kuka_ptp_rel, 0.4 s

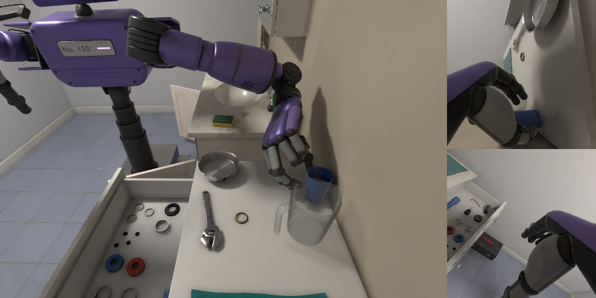R joints 113 11 -79 93 70 -97 78, 763 52 1133, 0 0 -100, 100 0 0, 168, tips 26 -18 216, 37 182 218, 7 183 219, -22 184 213, -49 181 180. L joints 111 6 106 101 -47 -90 -173, 720 913 912, 50 52 -70, -72 69 0, 75, tips 26 -31 217, 41 -132 219, 11 -132 219, -17 -71 116, -38 -68 105. Torso joints 343. Camera 1263 706 1428, -79 -6 -60, -5 100 -4

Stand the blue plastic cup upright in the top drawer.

R: PTP_REL {A1 0.07, A2 -0.03, A3 0.04, A4 -0.07, A5 0.03, A6 -0.04, A7 -0.05}
L: PTP_REL {A1 -1.13, A2 -0.22, A3 -0.79, A4 0.03, A5 1.20, A6 -1.15, A7 0.35}
SET_torso({t1 -0.8})
